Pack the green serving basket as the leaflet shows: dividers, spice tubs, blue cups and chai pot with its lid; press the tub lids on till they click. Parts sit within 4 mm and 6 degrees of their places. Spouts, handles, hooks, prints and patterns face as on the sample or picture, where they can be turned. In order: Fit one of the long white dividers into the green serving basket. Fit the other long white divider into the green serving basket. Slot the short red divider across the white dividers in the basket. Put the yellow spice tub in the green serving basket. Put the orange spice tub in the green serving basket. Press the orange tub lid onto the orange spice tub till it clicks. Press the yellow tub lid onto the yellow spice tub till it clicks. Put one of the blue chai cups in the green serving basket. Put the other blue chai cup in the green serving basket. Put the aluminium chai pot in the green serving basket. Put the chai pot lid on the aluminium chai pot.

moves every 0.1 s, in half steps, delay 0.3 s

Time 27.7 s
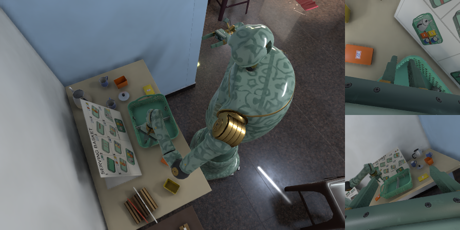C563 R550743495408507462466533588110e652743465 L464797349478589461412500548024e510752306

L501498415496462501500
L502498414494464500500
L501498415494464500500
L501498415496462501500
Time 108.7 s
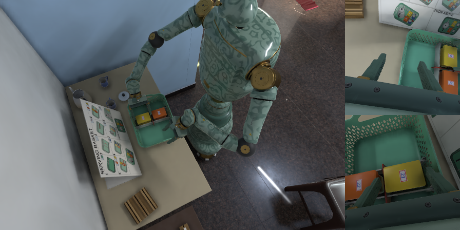C563 R452807404523575437406500466095e477732489 L490784361439577479467499594068e584740332

R536434561498508498500
R536442559500508498500
R530456546500506498500
R520470531
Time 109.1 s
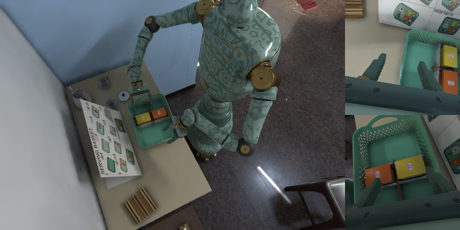C563 R456792415519575437404500471095e471721507 L490784361439577479467499594068e584740332

R510486515
R503494504500500500500
R502498500
hold
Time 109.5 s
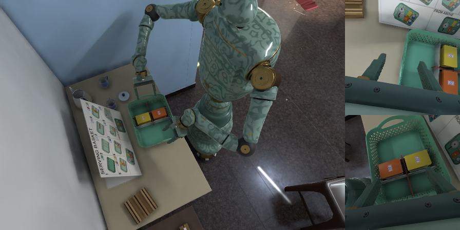C563 R461783424517575436403500474095e472713522 L490784361439577479467499594068e584740332

hold
B499499505
B498496514
B497493525
B496491535
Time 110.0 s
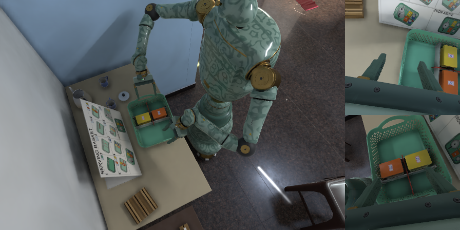C563 R461783424517575436403500474095e471713522 L490784361439577479467499594068e585740332

B494489544
B493487552
B493484559
B492482566
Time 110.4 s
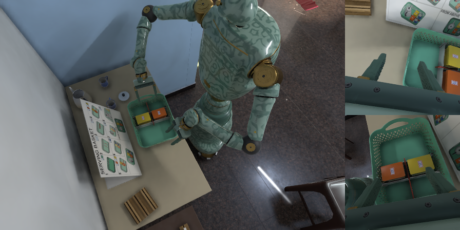C563 R464783417522575438406500466095e465713515 L498784357441577474459499591068e596740337

B491481571
B491480576
B491479579
B491479581
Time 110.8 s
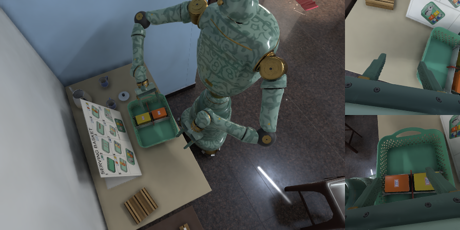C563 R470783406532575442412500452095e457713504 L513784352446577466445499584068e611740346

B491479581
B491479580
B491480577
B491481573
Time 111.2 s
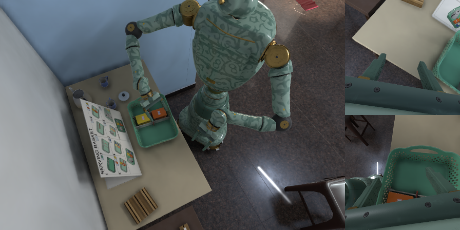C563 R484783389546575452428500430095e445713477 L540784348457577453425499566068e639740371

B491482568
B492483562
B493485555
B494488547
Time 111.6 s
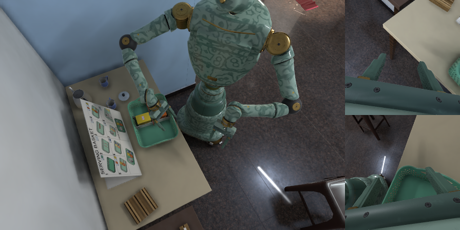C563 R498783379555575463444500417095e442713460 L561784350468577445413499550068e651740389

B496491537
B497493528
B498495518
hold
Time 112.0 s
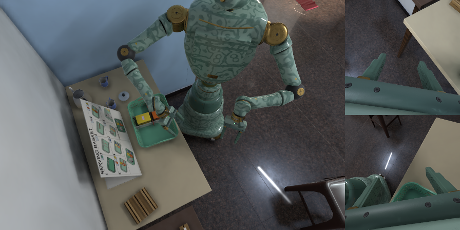C563 R510783373560575472458500409095e441713444 L578784356477577440406499534068e660740409

hold
hold
hold
hold
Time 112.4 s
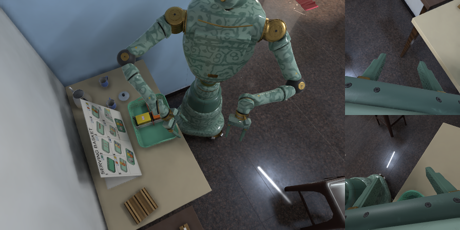C563 R515783372562575476464500407095e442713438 L583784358481577439404499529068e662740416

R481500506499506494480
R457500510499510485500
R430500518498518480500
R408500523498524480500
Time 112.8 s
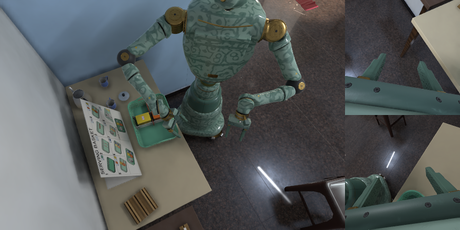C563 R515783372562575476464500407095e442713438 L583784358481577439404499529068e662740416

R396500527499526482500
R394500531501526486500
R396502534501524490500
R396502539503524494500
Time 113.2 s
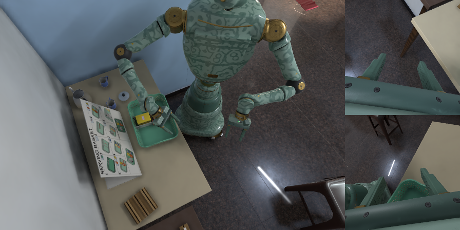C563 R498783375567565465450505413075e433716456 L583784358481577439404499529068e662740416

R396504543503524496500
R397502545504524498500
R399502548504522500500
R403504551504520503500
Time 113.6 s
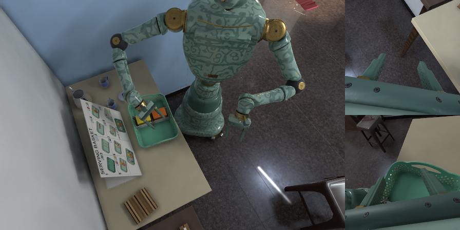C563 R478784382565562455437510423075e429713468 L583784358481577439404499529068e662740416

R403504555505520504500
R403504560505520504500
R405502563505520504500
R406504565506520506500
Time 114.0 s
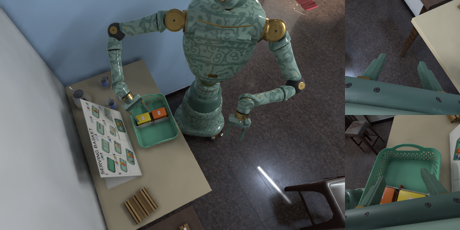C563 R453785394555563446424512436075e426705482 L583784358481577439404499529068e662740416

R408504566507518508500
R409504568505518509500
R410504572505516509500
R412506573506516511500
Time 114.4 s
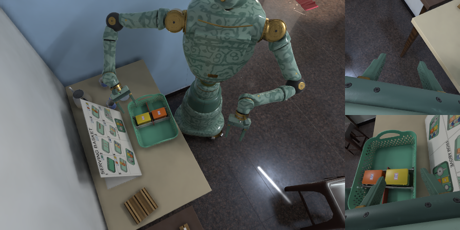C563 R435785406546567441416511447075e425699488 L583784358481577439404499529068e662740416

R416516571506516511500
R421530568506514511500
R434550559503510510500
R451566547503508510500
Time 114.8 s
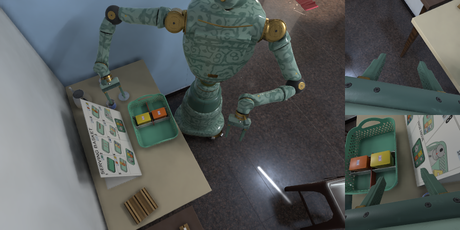C563 R413787423532572439409506460075e425692493 L583784358481577439404499529068e662740416

R465562535504506507500
R478544521503504505500
R490524510
R497508504
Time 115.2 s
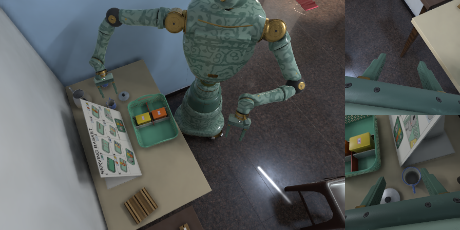C563 R401796434523575439406502466075e425698491 L583784358481577439404499529068e662740416

hold
hold
R501512486500502500500
R503524471
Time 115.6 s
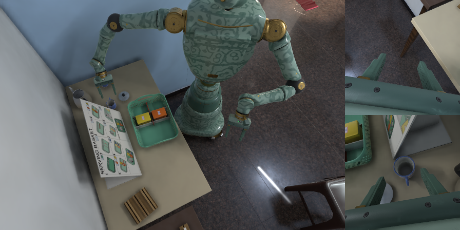C563 R397802437520577439405500468075e426703490 L583784358481577439404499529068e662740416

R505534463500502500500
R508538464500502500500e506538469
R509534470
R506524478
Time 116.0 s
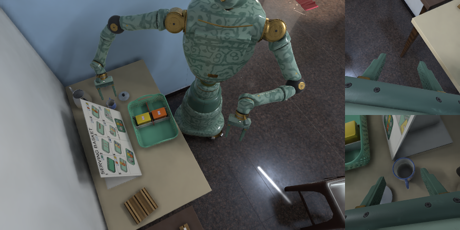C563 R398806433520577439405500469075e426708487 L583784358481577439404499529068e662740416

R504514491
hold
hold
R501498502500500500472
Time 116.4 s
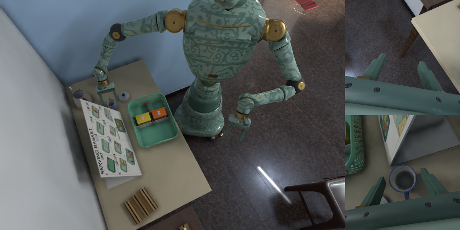C563 R399813427520576439405500470075e428714482 L583784358481577439404499529068e662740416

hold
hold
hold
hold
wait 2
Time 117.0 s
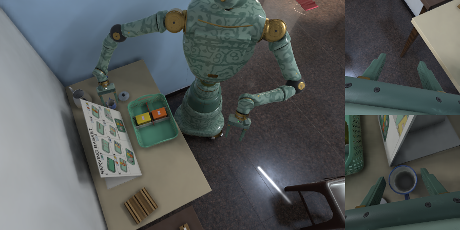C563 R399813427520577439405500470075e428714482 L583784358481577439404499529068e662740416

hold
R500478500
R500456500
R498430501
R500412500
